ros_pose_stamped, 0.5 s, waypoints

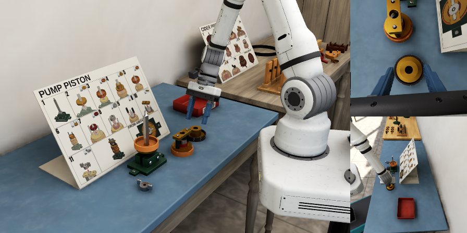R 381 -186 72, 19 38 -91, 90 -44 0, 55. Base. Camera 260 999 647, 15 -89 -43, -99 -17 0
pose: {position: {x: 0.3806, y: -0.1864, z: 0.0718}, orientation: {x: -0.829, y: -0.516, z: -0.185, w: 0.113}}
gripper: {position: 0.0546}
base: {forward: 0.0000, left: 0.0000, turn_left: 0.000}

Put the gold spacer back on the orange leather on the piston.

pose: {position: {x: 0.3800, y: -0.1856, z: 0.0340}, orientation: {x: -0.829, y: -0.516, z: -0.184, w: 0.112}}
